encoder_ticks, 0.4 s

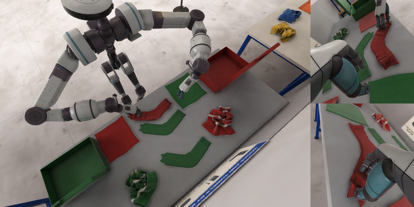R joints 64 68 -80 137 36 -44 29, 431 -136 842, 2 2 -100, 64 77 3, 49, tips 21 23 153, 30 92 155, 6 93 154. L joints 78 68 -63 113 101 -62 -41, 590 252 990, 0 1 -100, -20 98 1, 45, tips 21 -25 153, 30 -90 154, 6 -91 154. Torso joints 500. Base. Camera 948 -192 1988, -38 20 -90, 59 80 -7
2771,2821,1137,3607,2454,1542,2379,49,21,23,153,30,92,155,6,93,154,2934,2817,1331,3338,3194,1340,1579,45,21,-25,153,30,-90,154,6,-91,154,500,0,0,2048

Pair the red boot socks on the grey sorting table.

2774,2809,1138,3600,2457,1534,2379,37,22,29,153,30,85,155,6,85,154,2934,2817,1331,3338,3194,1339,1579,45,22,-25,153,30,-90,154,6,-91,154,500,0,0,2048
